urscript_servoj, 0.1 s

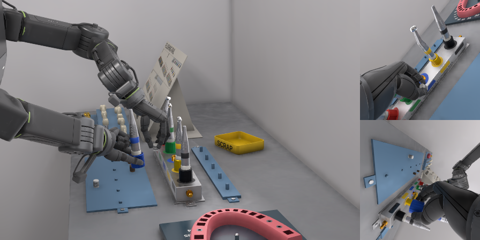R joints 42 79 -82 128 -40 -2 27, 421 -182 108, 84 18 -51, -21 98 0, 26, tips 12 20 104, 19 58 106, 6 58 105, -9 36 47, -18 35 42. L joints 74 28 -99 110 34 -71 81, 490 13 83, 0 1 -100, -97 23 0, 7, tips 13 -29 105, 18 -49 106, 4 -48 105, -11 -42 102, -23 -43 92. Torso joints 808. Base. Camera 329 -1433 514, 15 96 -25, 99 -16 -3
servoj([0.7294, 1.3832, -1.4254, 2.2386, -0.6973, -0.0405, 0.4752]) # right
rq_move(174) # right
set_thumb([0.012, 0.020, 0.104]) # right
set_index([0.019, 0.058, 0.106]) # right
set_middle([0.006, 0.058, 0.105]) # right
set_ring([-0.009, 0.036, 0.047]) # right
set_little([-0.018, 0.035, 0.042]) # right
servoj([1.2905, 0.4873, -1.7212, 1.9155, 0.5916, -1.2398, 1.4101]) # left
rq_move(233) # left
set_thumb([0.013, -0.029, 0.105]) # left
set_index([0.018, -0.049, 0.106]) # left
set_middle([0.004, -0.048, 0.105]) # left
set_ring([-0.011, -0.042, 0.102]) # left
set_little([-0.023, -0.043, 0.092]) # left
set_torso([0.808])
set_base([0.000, 0.000, 0.0000])

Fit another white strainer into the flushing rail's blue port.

servoj([0.7285, 1.3839, -1.4253, 2.2403, -0.6976, -0.0414, 0.4748]) # right
rq_move(222) # right
set_thumb([0.014, 0.042, 0.098]) # right
set_index([0.018, 0.047, 0.103]) # right
set_middle([0.005, 0.047, 0.101]) # right
servoj([1.3125, 0.4313, -1.7137, 1.7392, 0.6476, -1.1522, 1.3312]) # left
rq_move(255) # left
set_thumb([0.014, -0.039, 0.102]) # left
set_index([0.017, -0.043, 0.104]) # left
set_middle([0.004, -0.045, 0.104]) # left
